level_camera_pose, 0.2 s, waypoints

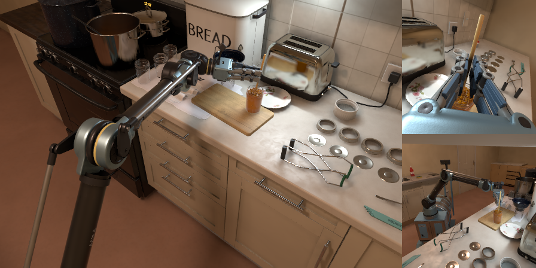R 196 672 1058, 98 11 -14, -14 0 -99, 11. Camera 858, -1 68 73, 100 2 0
R549668514598511486486500401011

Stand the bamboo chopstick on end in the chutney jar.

R549668514598511486486500401035
